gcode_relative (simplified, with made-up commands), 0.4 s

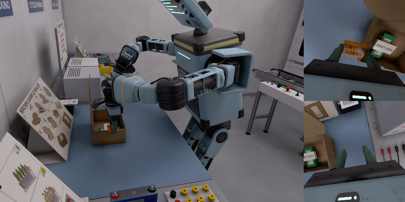R 501 -263 160, 47 -1 -88, -1 -100 0, 49. L 508 157 120, -1 1 -100, 11 -99 -1, 64. Base. Camera 571 1033 647, -25 -88 -40, -97 24 5

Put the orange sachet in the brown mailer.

T2 G91 G1 X6.6 Y-93.7 Z-6.6 A-0.1 B0.1 C-5.1 S59.8
